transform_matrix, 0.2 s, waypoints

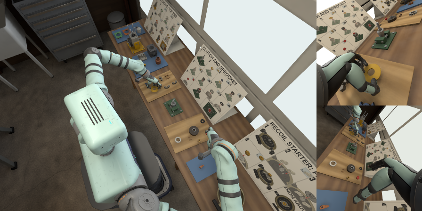R 415 -119 1128, 0 0 -100, 47 88 0, 81, tips 13 -10 103, 18 89 104, 3 90 105. L 365 406 916, -13 -22 -97, -86 51 0, 28, tips 14 -12 91, 13 -68 92, 5 -37 57. Base. Camera 141 -257 1950, 16 45 -88, 90 -44 -6
right matrix: -0.883 0.470 -0.001 0.415 0.470 0.883 0.001 -0.119 0.001 0.000 -1.000 1.128; gripper: 0.081; thumb: 0.013 -0.010 0.103; index: 0.018 0.089 0.104; middle: 0.003 0.090 0.105
left matrix: -0.490 -0.863 -0.126 0.365 -0.833 0.506 -0.223 0.406 0.256 -0.004 -0.967 0.916; gripper: 0.028; thumb: 0.014 -0.012 0.091; index: 0.013 -0.068 0.092; middle: 0.005 -0.037 0.057
base: 0.000 0.000 0.000

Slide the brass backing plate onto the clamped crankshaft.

right matrix: -0.883 0.470 -0.002 0.416 0.470 0.883 0.001 -0.119 0.002 0.000 -1.000 1.129
left matrix: -0.490 -0.862 -0.127 0.365 -0.833 0.506 -0.224 0.406 0.258 -0.004 -0.966 0.918; gripper: 0.013; thumb: 0.014 -0.021 0.089; index: 0.014 -0.059 0.090; middle: 0.005 -0.037 0.056
